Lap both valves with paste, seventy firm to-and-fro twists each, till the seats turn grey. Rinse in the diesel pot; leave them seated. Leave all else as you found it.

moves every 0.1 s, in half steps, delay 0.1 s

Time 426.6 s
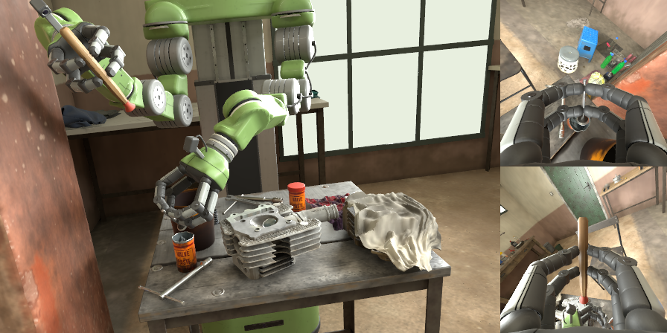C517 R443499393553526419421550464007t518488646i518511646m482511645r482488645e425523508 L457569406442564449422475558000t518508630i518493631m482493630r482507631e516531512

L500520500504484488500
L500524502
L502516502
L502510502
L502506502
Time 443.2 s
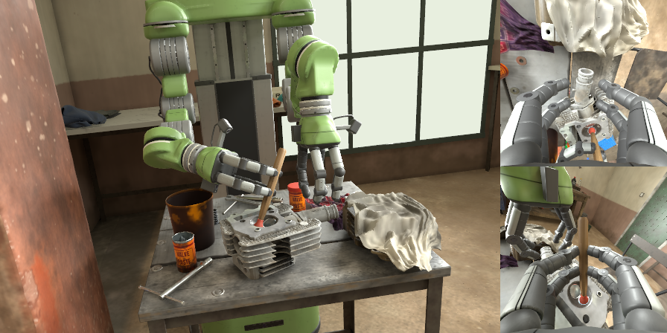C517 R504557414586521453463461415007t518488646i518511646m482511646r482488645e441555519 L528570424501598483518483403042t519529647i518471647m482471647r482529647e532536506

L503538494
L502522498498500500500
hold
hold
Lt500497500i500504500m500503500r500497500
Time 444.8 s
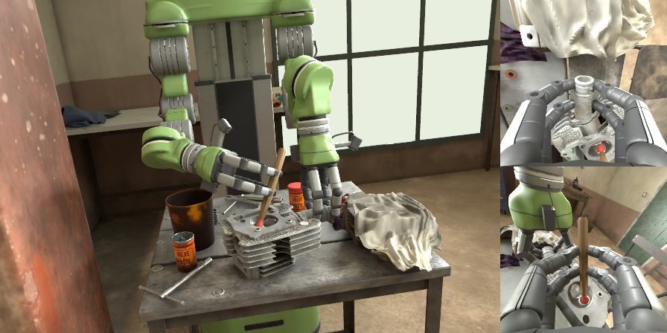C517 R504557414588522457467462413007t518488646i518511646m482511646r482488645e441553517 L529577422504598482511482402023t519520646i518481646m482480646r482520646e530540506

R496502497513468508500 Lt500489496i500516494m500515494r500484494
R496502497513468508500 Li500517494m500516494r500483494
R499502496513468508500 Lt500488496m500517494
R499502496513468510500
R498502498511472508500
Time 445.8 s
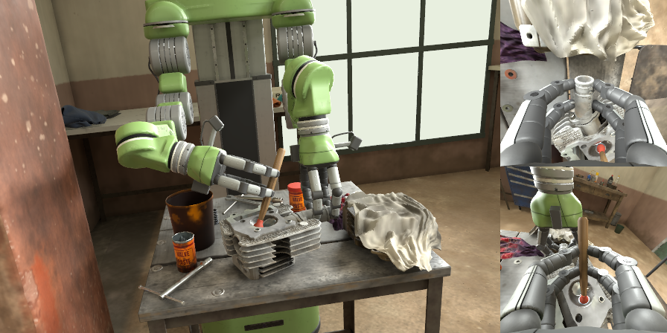C517 R504557414593531484493471405007t518488646i518511646m482511646r482488645e440542501 L528577422504598483511482402023t519520646i518481646m482480646r482520646e530540506

R501506506485536492500
R501506506485538490500
R501506506485538490500
R501506506485536492500
R503506506485536492500
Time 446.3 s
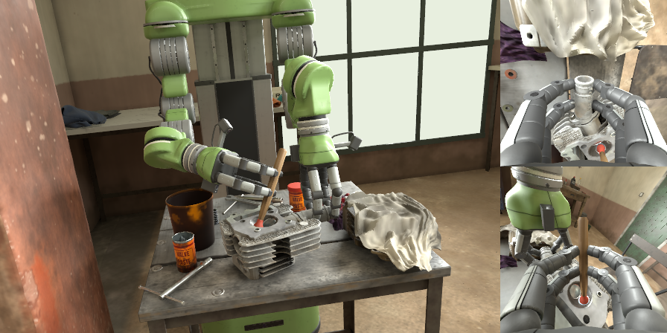C517 R504557414584519450460460417007t518488646i518511646m482511646r482488645e441555521 L528577422504598483511482402023t519520646i518481646m482480646r482520646e530540506

R501506506485538490500
R501506504485538490500
R503506505485536492500
R501506504487532494500
R499504504496508497500
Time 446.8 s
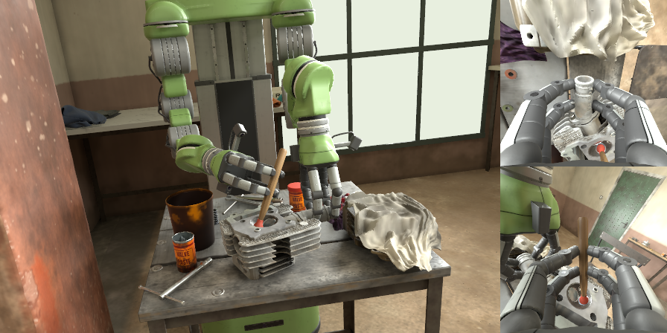C517 R504557414564505423433455441007t518488646i518511646m482511646r482488645e443562536 L528577422504598483511482402023t519520646i518481646m482480646r482520646e530540506

R496502499508480503500
R494502497513468508500
R494502497515464508500
R494500499517464508500
R494500497515464510500
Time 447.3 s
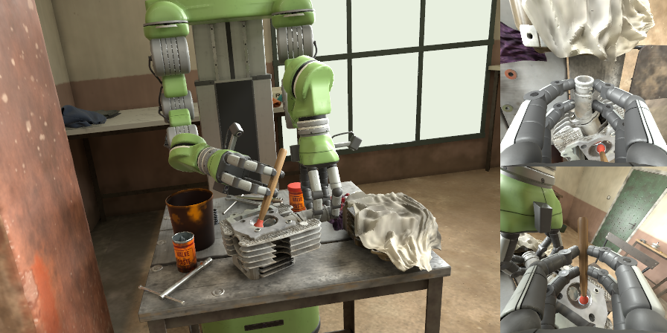C517 R504557414574511433443457430007t518488646i518511646m482511646r482488645e442560531 L529577422504598482511482402023t519520646i518481646m482480646r482520646e530540506

R496502497515462510500
R496502497515462508500
R496502497517464508500
R497502495517464510500
R497502495515462510500
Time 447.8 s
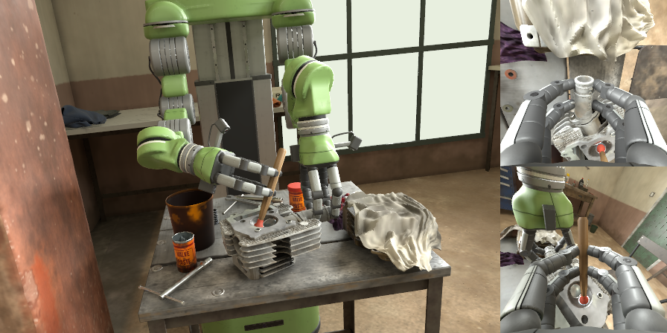C517 R504557414590524463473464411007t518488646i518511646m482511646r482488645e440551513 L529577422504598482511482402023t519520646i518481646m482480646r482520646e530540506

R496502497515462510500
R496502497515464510500
R498502498513468508500
R498504502504494503500
R499504506492520497500
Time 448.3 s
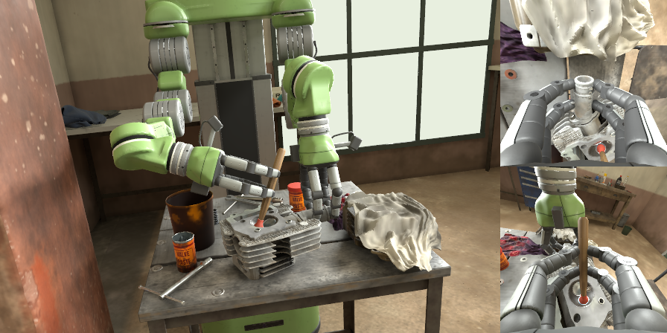C517 R504557413594534498506475403007t518488646i518512646m482511646r482488645e440535492 L529577422504598482511482402023t519520646i518481646m482480646r482520646e530541506

R499504510487534494500
R501506508485536492500
R501506508485536492500
R501506506485536492500
R501506506485538492500
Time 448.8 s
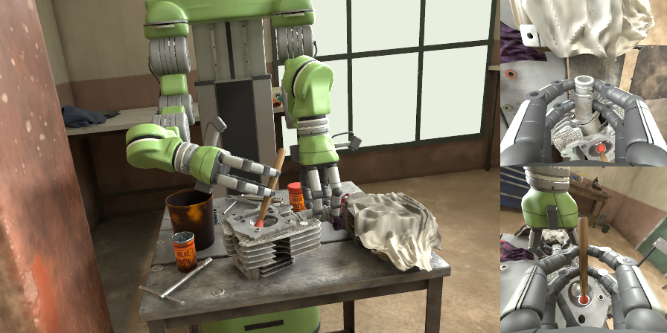C517 R504557414591527470480466408007t518488646i518511646m482511646r482488645e440548509 L528577422504598483511482402023t519520646i518481646m482480646r482520646e530540506

R501506506485538492500
R501506506485536490500
R503506506485536490500
R503506506485538492500
R501506504485538492500
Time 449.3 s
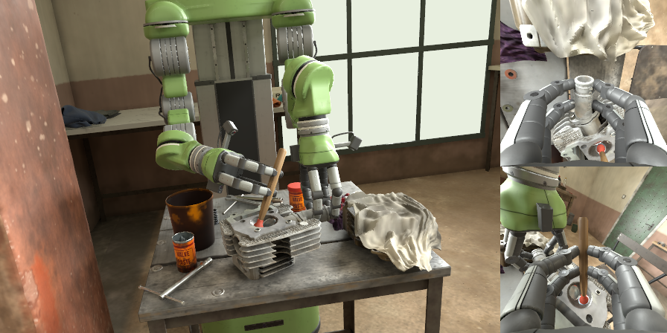C517 R504557414577514438448458426007t518488646i518511646m482511646r482488645e442559528 L528577422504598483511482402023t519520646i518481646m482480646r482520646e530540506

R501506504485538490500
R501506504487534492500
R501504504491522495500
hold
hold
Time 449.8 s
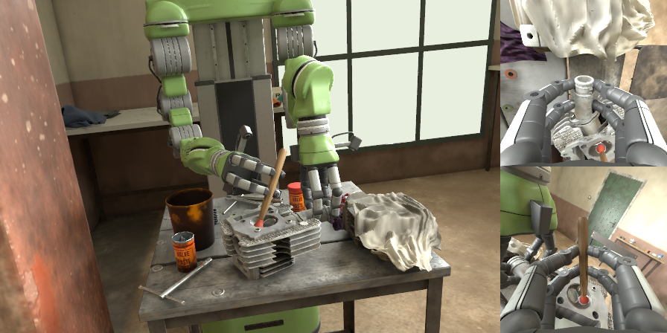C517 R504557414557501418427454449007t518488646i518511646m482511646r482488645e443562538 L528577422504598482511482402023t519520646i518481646m482480646r482520646e530540506

hold
R498502502506486503500e498496488
R496502499513470508500
R494500497515464508500
R494500497515464508500
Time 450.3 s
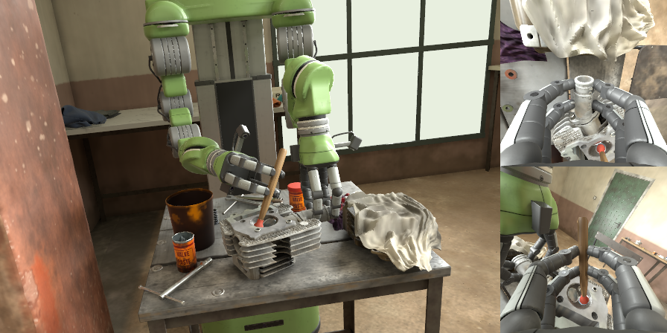C517 R504557414564505424433455441007t518488646i518511646m482511646r482488645e443561536 L529577422504598482511482402023t519520646i518481646m482480646r482520646e530540506

R494500497515464510500
R494500497515464510500
R496502497515464508500
R496502497515462508500
R494502497517462510500
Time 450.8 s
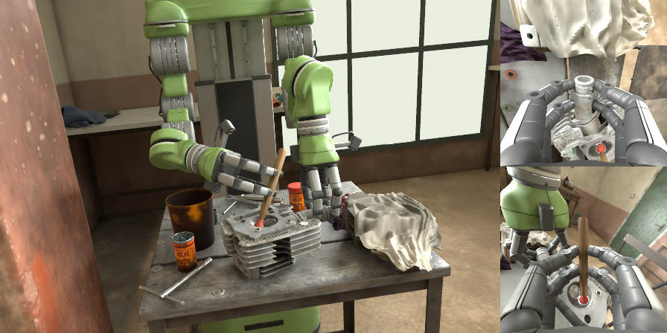C517 R504557414585519450460460417007t518488646i518511646m482511646r482488645e441555521 L529577422504598482511482402023t519520646i518481646m482480646r482520646e530540506

R496502497517464510500
R497502495515464510500
R497502495515462510500
R497502495517462510500
R498502498513468508500
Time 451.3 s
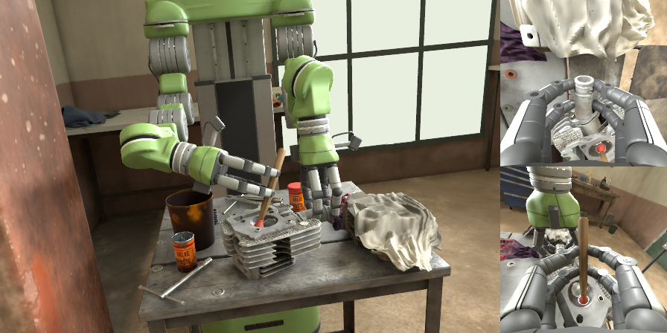C517 R504557413594531485494471405007t518488646i518512646m482511646r482488645e440541500 L528577422504598482511482402023t519520646i518481646m482480646r482520646e530540506

R498504502502494502500
R499504506492522497500
R499506510487534494500
R499506510485536492500
R501506508485536492500
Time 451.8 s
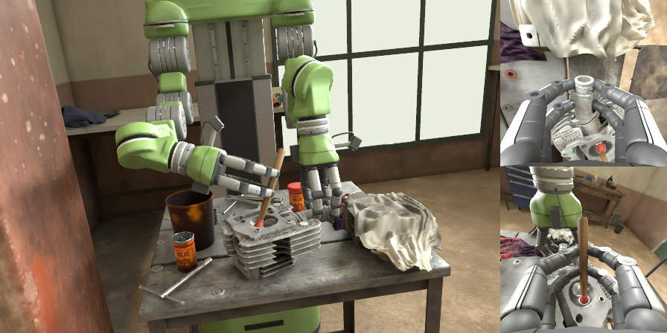C517 R504557413594531483493471405007t518488646i518511646m482511646r482488645e440542501 L528577422504598482511482402023t519520646i518481646m482480646r482520646e530540506

R501506506487536492500
R501506506485536492500
R501506506485536492500 Li500515495
R501506506485538492500
R503506506485538490500
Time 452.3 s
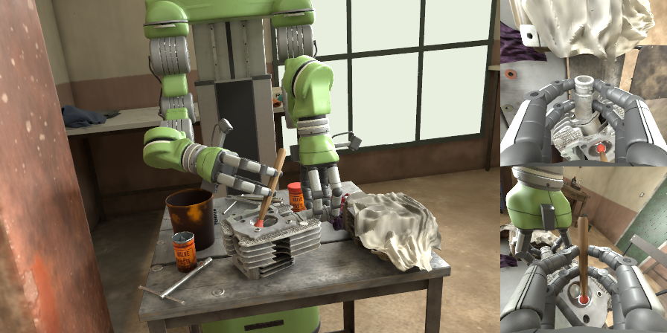C517 R504557414586521453464461415007t518488646i518511646m482511646r482488645e441554521 L528577422504598483511482402023t519520646i518481646m482480646r482520646e530540506

R501506506485538490500
R501506504485536492500
R503506505485536492500
R501506504487532492500
R499504504496508497500
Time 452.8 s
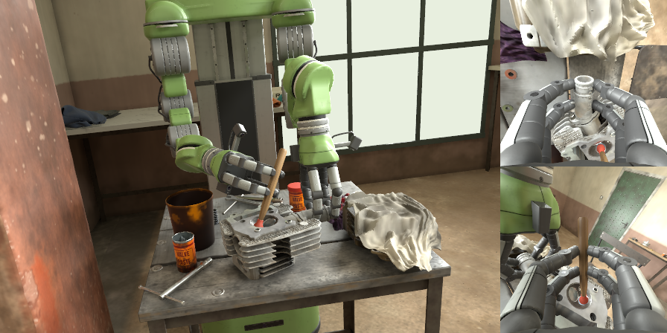C517 R504557414564505423433455441007t518488646i518511646m482511646r482488645e443561536 L528577422504598483511482402023t519520646i518481646m482480646r482520646e530540506

R496502499507482505500
R494502497513468508500
R494502497515464508500
R494500497517462508500
R494500497517464510500
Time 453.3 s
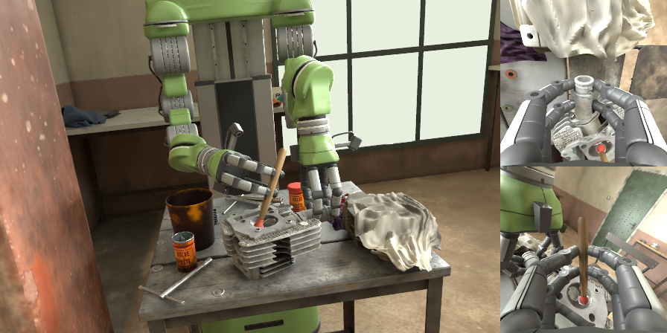C517 R504557414574511433443456430007t518488646i518511646m482511646r482488645e442560531 L529577422504598482511482402023t519520646i518481646m482480646r482520646e530540506

R496502497515464510500
R496502497515462508500
R496502497515464508500
R496502497515464510500
R496502497515464510500
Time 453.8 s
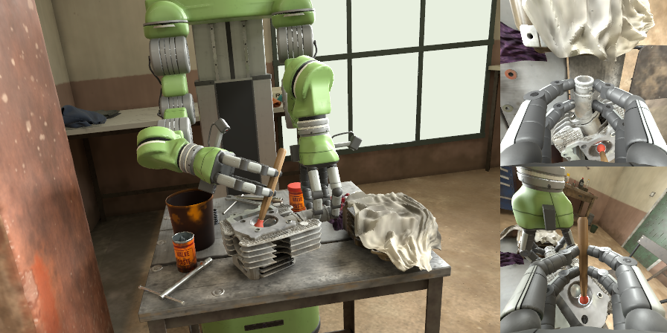C517 R504557414589523460470463412007t518488646i518511646m482511646r482488645e440551513 L529577422504598482511482402023t519520646i518481646m482480646r482520646e530540506

R497502495517464510500
R497502495517462510500
R498502498513468508500
R498504502502494502500e500494484
R499504506492520497500e500554544 Le501498496
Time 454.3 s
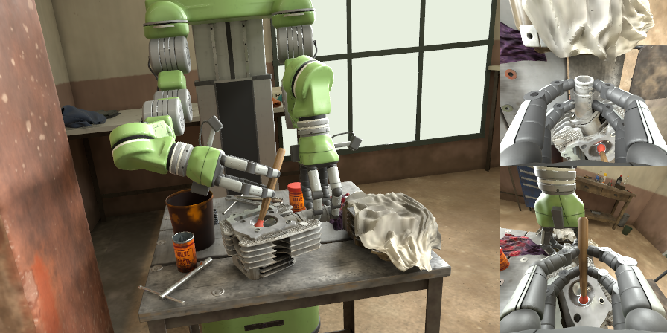C517 R504557413594534497506476403007t518488646i518511646m482511646r482488645e440534492 L529577422504598482511482402023t519520646i518481646m482480646r482520646e530540506

R499504510487532494500
R501506508485536492500
R501506508485536492500
R501506508485536492500
R501506506485538492500
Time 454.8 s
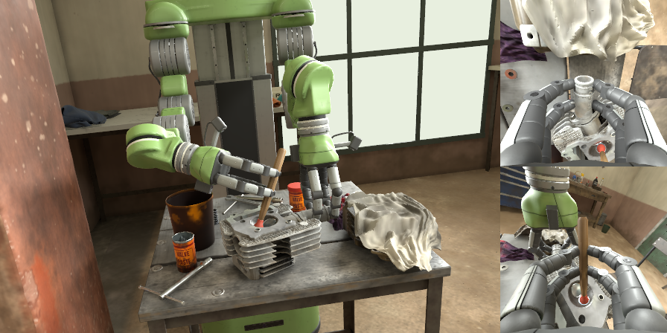C517 R504557414591527470480466408007t518488646i518511646m482511646r482488645e440550509 L528577422504598483511482402023t519520646i518481646m482480646r482520646e530540506

R501506506485538492500
R501506506485536492500
R503506506485536490500
R503506506485538490500
R501506504485538492500m500466479r500535478
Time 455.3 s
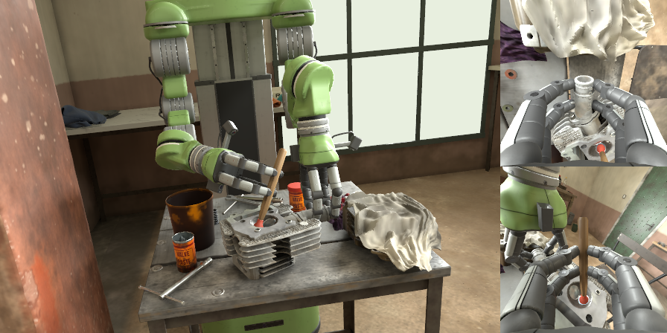C517 R504557414578514438448457426007t518488646i518511646m482511646r482488645e442560528 L528577422504598483511482402023t519520646i518481646m482480646r482520646e530540506

R501506504485538492500
R501506504487536492500
R501504504491522495500
R499504504
hold
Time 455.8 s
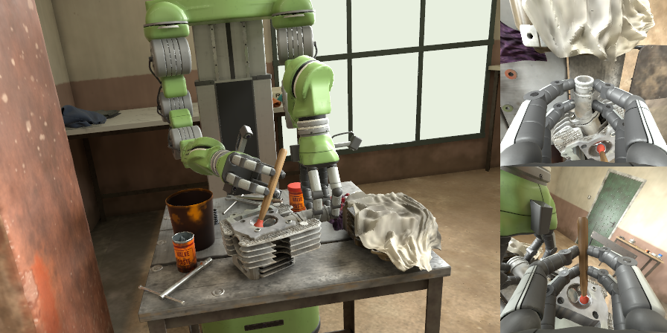C517 R504557414557501418427454449007t518488646i518511646m482511646r482488645e443563538 L529577422504598483511482402023t519520646i518481646m482480646r482520646e530540506

hold
R498502500508486503500
R496502497513472508500
R494502497515464508500
R494502499515462508500
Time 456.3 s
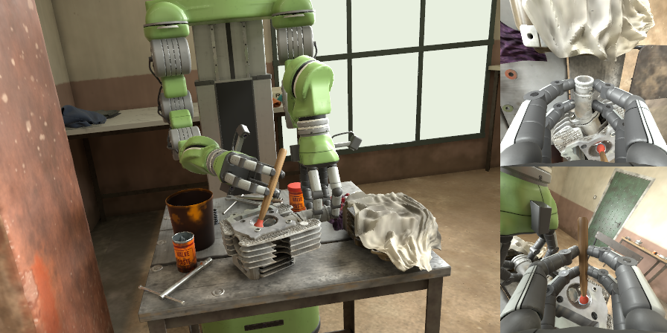C517 R504557414564505423433455441007t518488646i518511646m482511646r482488645e443563536 L529577422504598482511482402023t519520646i518481646m482480646r482520646e530540506

R494502499515464508500
R494500497515464510500
R496502497515462510500
R496502497515462508500
R496502497517464508500
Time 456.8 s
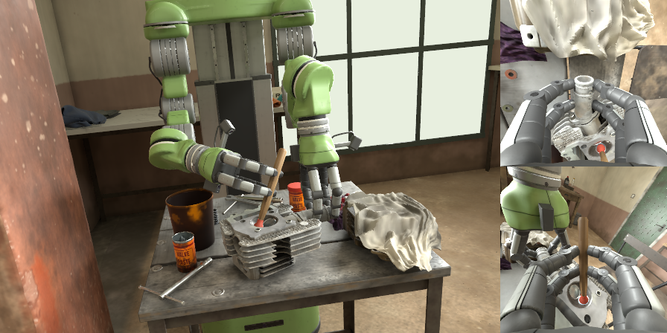C517 R504557414585519451461460417007t518488646i518511646m482511646r482488645e441557521 L529577422504598482511482402023t519520646i518481646m482480646r482520646e530540506

R497502495517464510500
R497502495515464510500
R497502495515464510500
R497502495515464510500
R498502498513468508500
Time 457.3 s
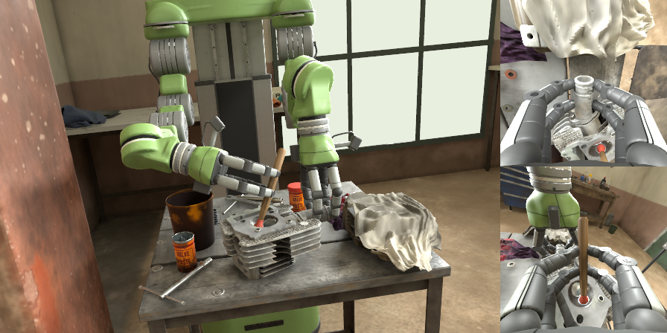C517 R504557413594531484494471405007t518488646i518511646m482511646r482488645e440543500 L529577422504598482511482402023t519520646i518481646m482480646r482520646e530540506

R498504502504492503500
R499504506492520497500
R499504510487534494500
R501506510485536492500
R501506508485536492500
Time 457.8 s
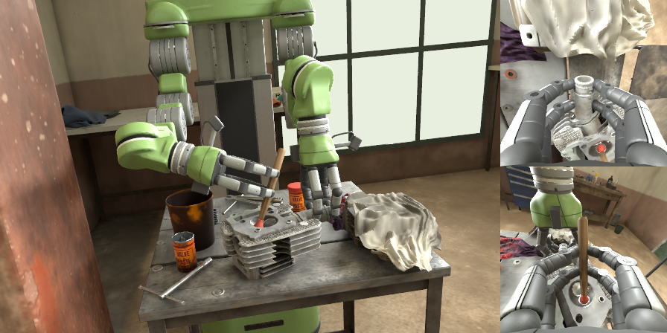C517 R504557413594531483493471405007t518488646i518511646m482511646r482488645e440544501 L528577422504598483511482402023t519520646i518481646m482480646r482520646e530540506

R501506506485536492500
R501506506485536492500
R501506506485538492500
R501506506485538492500
R503506506485536490500
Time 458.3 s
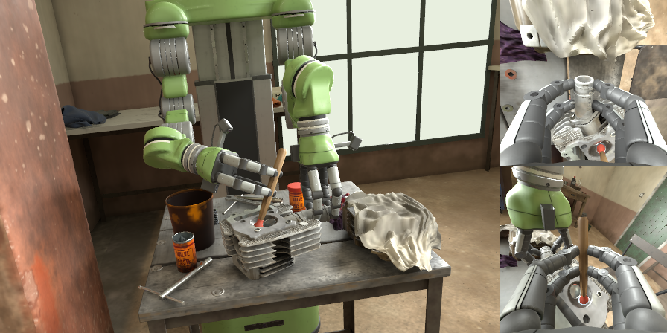C517 R504557414584520450460460417007t518488646i518511646m482511646r482488645e441557521 L528577422504598483511482402023t519520646i518481646m482480646r482520646e530540506

R503506506485536490500
R501506504485538492500
R501506504485538492500
R501506504487532492500
R500504502498508498500
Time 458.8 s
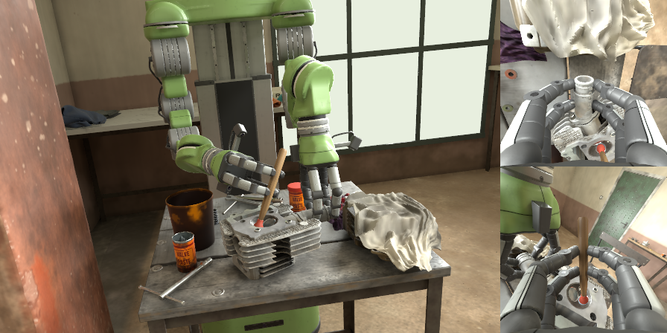C517 R504557414564505423433455441007t518488646i518511646m482511646r482488645e443563536 L528577422504598483511482402023t519520646i518481646m482480646r482520646e530540506

R496502499510482503500 Lm500515495r500482493
R494502499513468508500
R494502499515464508500
R494502497515462508500
R496502497515462510500
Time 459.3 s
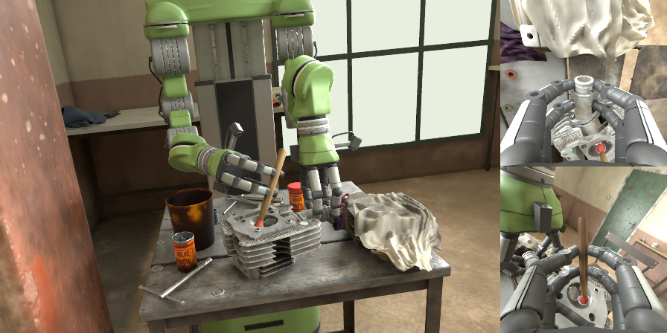C517 R504557414573511433443457430007t518488646i518511646m482511646r482488645e442561531 L529577422504598483511482402023t519520646i518481646m482480646r482520646e530540506

R496502497515464510500
R496502497515464508500
R494502497517464508500
R495502495517464510500
R497502495515462510500
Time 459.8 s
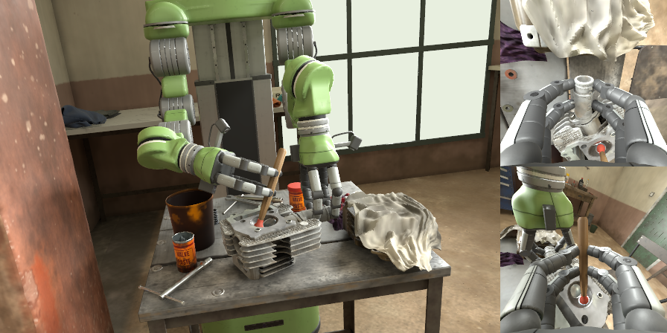C517 R504557414590524463473464411007t518488646i518511646m482511646r482488645e440553513 L529577422504598483511482402023t519520646i518481646m482480646r482520646e530540506

R497502495515462510500
R499502496515464510500
R498502498513468510500
R498502502504492503500
R499504506492520497500
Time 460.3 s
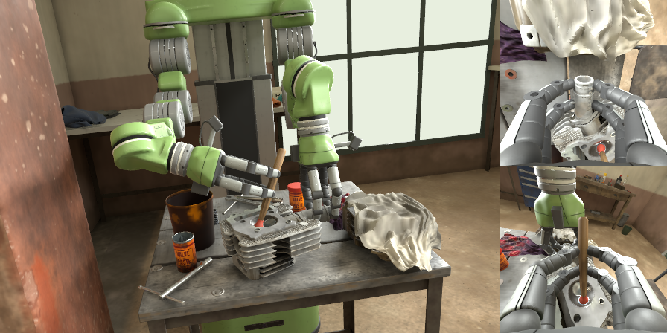C517 R504557413594534498506475403007t519488646i518511646m482511646r482488645e440536492 L528577422504598482511482402023t519520646i518481646m482480646r482520646e530540506

R499504510487534494500
R499506510485536492500
R501506508485536492500
R501506506485536492500
R501506506485538492500
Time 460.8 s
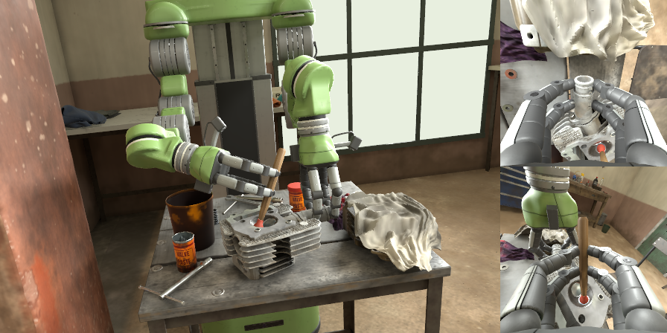C517 R504557414591527470480466408007t518488646i518511646m482511646r482488645e440550509 L528577422504598483511482402023t519520646i518481646m482480646r482520646e530540506

R501506506485538492500
R501506506485536490500
R503506506485536490500
R503506506485538492500
R501506504485538492500
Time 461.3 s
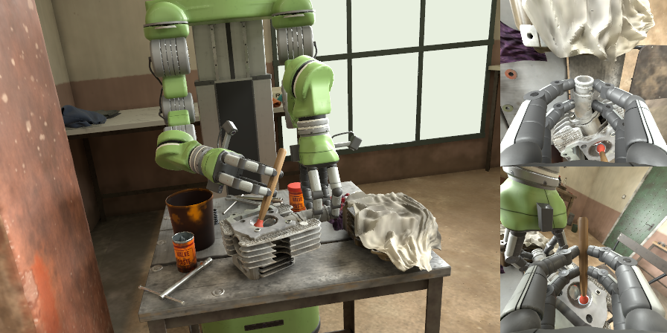C517 R504557414578514438448458426007t518488646i518511646m482511646r482488645e442560528 L528577422504598483511482402023t519520646i518481646m482480646r482520646e530540506

R501506504485538492500
R501506504487534492500
R501504504491522495500
hold
hold
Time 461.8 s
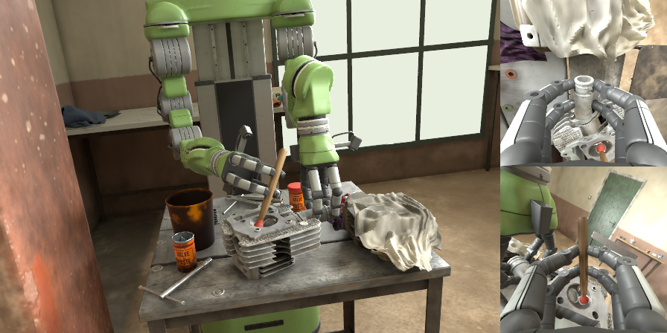C517 R504557414557501418427454449007t518488646i518511646m482511646r482488645e443563538 L529577422504598483511482402023t519520646i518481646m482480646r482520646e530540506

hold
R496502499506486503500
R496502499513470506500
R494502497515464508500
R494502497515464510500
